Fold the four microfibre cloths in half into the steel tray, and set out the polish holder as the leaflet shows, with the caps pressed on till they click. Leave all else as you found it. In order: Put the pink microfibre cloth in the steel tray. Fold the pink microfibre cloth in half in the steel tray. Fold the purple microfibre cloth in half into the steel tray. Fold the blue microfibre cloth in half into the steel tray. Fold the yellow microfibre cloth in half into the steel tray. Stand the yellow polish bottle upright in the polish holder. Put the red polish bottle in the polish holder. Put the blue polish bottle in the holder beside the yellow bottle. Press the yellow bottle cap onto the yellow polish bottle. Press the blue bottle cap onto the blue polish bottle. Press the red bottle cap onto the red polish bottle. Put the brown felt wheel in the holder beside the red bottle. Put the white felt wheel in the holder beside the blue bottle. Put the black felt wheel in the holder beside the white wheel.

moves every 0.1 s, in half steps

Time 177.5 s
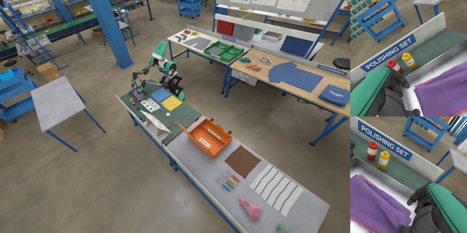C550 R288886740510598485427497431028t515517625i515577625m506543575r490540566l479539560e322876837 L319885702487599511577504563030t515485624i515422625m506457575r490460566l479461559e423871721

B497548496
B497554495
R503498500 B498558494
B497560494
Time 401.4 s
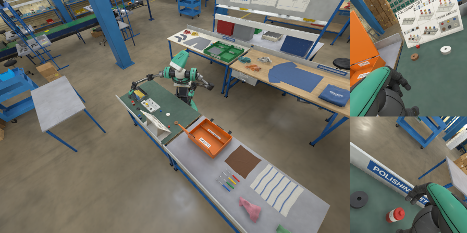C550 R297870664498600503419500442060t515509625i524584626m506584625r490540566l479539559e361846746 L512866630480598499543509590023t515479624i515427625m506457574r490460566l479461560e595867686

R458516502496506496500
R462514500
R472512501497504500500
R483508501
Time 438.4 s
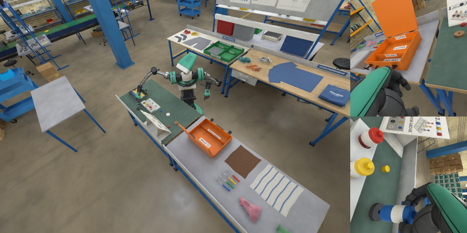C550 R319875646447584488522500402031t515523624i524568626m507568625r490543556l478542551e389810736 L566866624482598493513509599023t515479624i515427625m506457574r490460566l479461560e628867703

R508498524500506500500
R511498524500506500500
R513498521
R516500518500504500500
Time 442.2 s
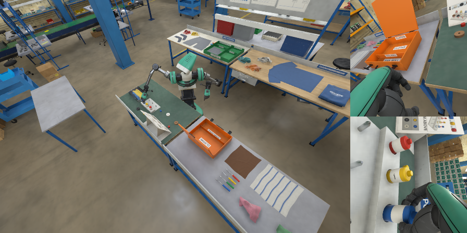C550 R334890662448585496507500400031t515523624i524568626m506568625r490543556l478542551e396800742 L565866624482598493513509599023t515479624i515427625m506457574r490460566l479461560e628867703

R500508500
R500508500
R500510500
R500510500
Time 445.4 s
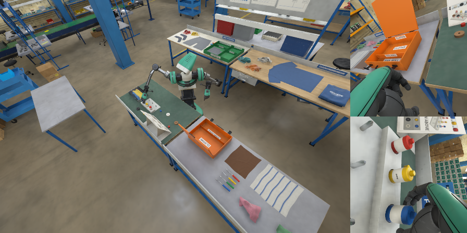C550 R334891662448585496507500400057t515511625i524582626m506583626r490540566l478539559e396801742 L566866624482598493513509599023t515479624i515427625m506457574r490460566l479461560e628867703

R509470503
R509466503
R509466503
R508468500
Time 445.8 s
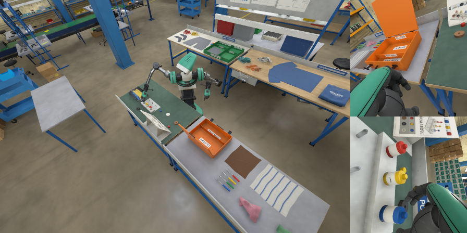C550 R336884662448585496507500400057t515511625i524582626m506583626r490540566l478539559e399797744 L566866624482598493513509599023t515479624i515427625m506457574r490460566l479461560e628867703

R507470498
R505470494500504497500
R504470493500508494500
R504470490500512492500
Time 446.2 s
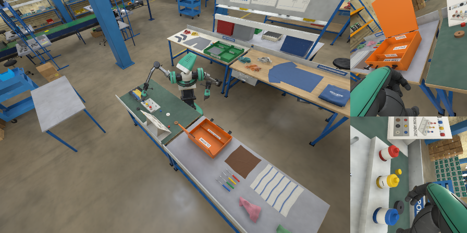C550 R337878661450587498503499400057t515511625i524582626m506583626r490540566l478539559e402792743 L566866624482598493513509599023t515479624i515427625m506457574r490460566l479461560e628867703

R503470489501514490500
R503470489501514490500
R502470486498514490500e508480483
R501474484498516490500e507484484
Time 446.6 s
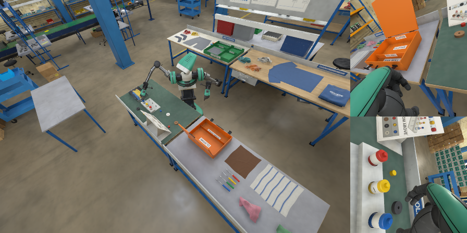C550 R338871658457590503492499400057t515511625i524582626m506583626r490540566l478539559e405787738 L566866624482598493513509599023t515479624i515427625m506457574r490460566l479461560e628867703

R501478484498516490500t500503500i500497500m500496500
R502486483498514490500i500499500m500498500
R502490480500514492500t501509499i499496499m500496499r500501498l501500499
R501496479500514492500t500500499i500500499m500499500r500501500l501500500e496492475
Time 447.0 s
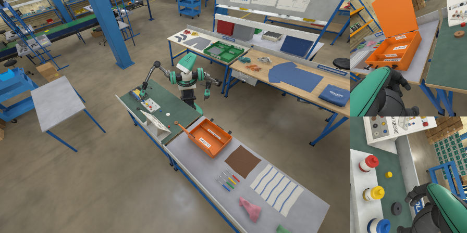C550 R339869655464593507481500402048t515516624i523579625m506579625r490540565l479539559e406783733 L566866624482598493513509599023t515479624i515427625m506457574r490460566l479461560e628867703

R502498477497512492500t500506499i500496499m500495499r500500499e492500482
R502500474495510490500t500499500i500499500m500499500r500500501l500500501e491504483
R501500470497510492500e489504479
R499500469497512492500e487506479
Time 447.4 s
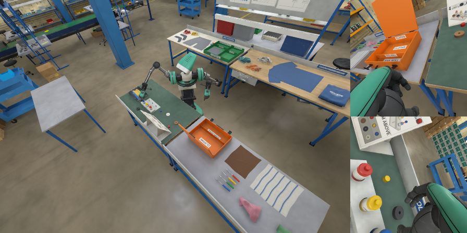C550 R340869649471595508473499404046t515516624i524578625m506578625r490540566l479539559e404784728 L566866624482598493513509599023t515479624i515427625m506457574r490460566l479461560e628867703

R498500465497512492500e487506476
R499502463496512493500
R497502462496512493500
R498500462497510492500
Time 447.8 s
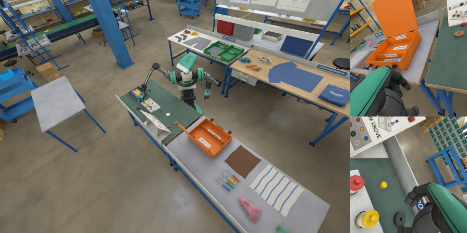C550 R339869641477597507464499407047t515516624i524578625m506578625r490541566l479539560e402784722 L566866624482598493513509599023t515479624i515427625m506457574r490460566l479461560e628867703

R496500460497510492500
R496502460496512493500
R497504462496512493500
R498502462497510492500
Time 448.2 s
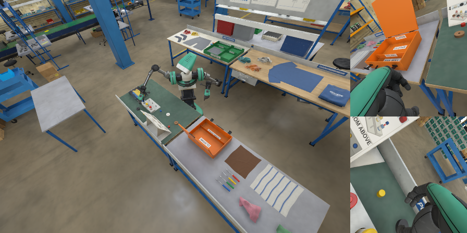C550 R339870632484598507457499410047t515516624i524578625m506578625r490541566l479539560e400785714 L566866624482598493513509599023t515479624i515427625m506457574r490460566l479461560e628867703

R496502463495510490500e484518479
R496502466496512493500e487516479
R496504469496512493500e492512476
R496504472497512492500
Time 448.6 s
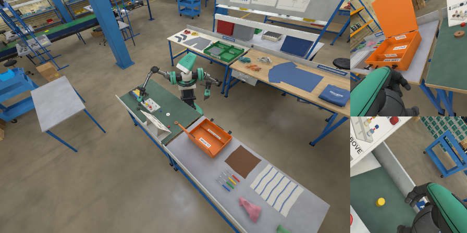C550 R339871625491599505449500414047t515516624i524578625m506578625r490541566l479539560e397789709 L566866624482598493513509599023t515479624i515427625m506457574r490460566l479461560e628867703

R498504473497510492500
R498504476497508494500
R499508480497508497500
R498510482497506497500
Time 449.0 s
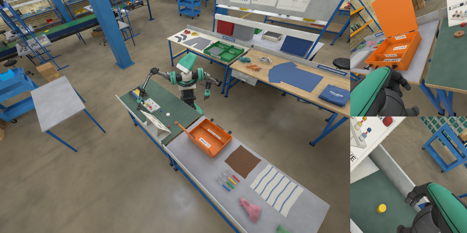C550 R338872620495600504443500418047t515516624i524578625m506578625r490541566l479539560e396791704 L566866624482598493513509599023t515479624i515427625m506457574r490460566l479461560e628867703

R498514482497504497500
R500520483497504497500
R500524483499506499500
R500528483499504499500
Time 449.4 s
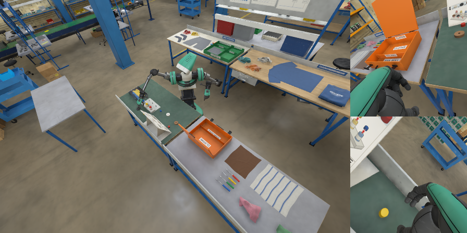C550 R338877616497600503441500419047t515516624i524578625m506578625r490541566l479539560e395793700 L566866624482598493513509599023t515479624i515427625m506457574r490460566l479461560e628867703

R500530483499504499500
R500532486499504499500
R498536487499506499500
R498536487497506497500
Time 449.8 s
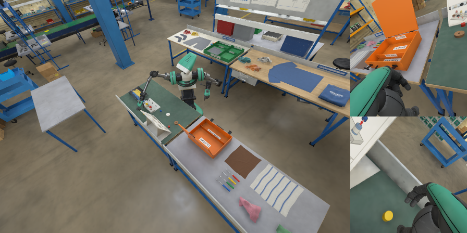C550 R338885613498600502438500422047t515516624i524578625m506578625r490541566l479539560e394797695 L566866624482598493513509599023t515479624i515427625m506457574r490460566l479461560e628867703

R500538489497504497500e499514475
R501538490499504499500e499514475
R498534493499504499500e498516479
R498526496e498514487
